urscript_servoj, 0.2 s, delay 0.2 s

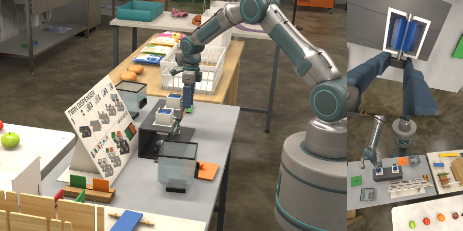R joints 27 50 78 -1 51 146, 623 -302 147, 1 -2 -100, 14 -99 2, 34. Torso joints 203. Base. Camera -29 1536 888, 34 -86 -38, -92 -38 4
servoj([0.4660, 0.8807, 1.3539, -0.0174, 0.8863, 2.5445])
rq_move(158)
set_torso([0.203])
set_base([0.000, 0.000, 0.0000])

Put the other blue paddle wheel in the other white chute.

servoj([0.4607, 0.8818, 1.3535, -0.0327, 0.8887, 2.5680])
rq_move(121)
set_base([0.000, 0.000, 0.0001])
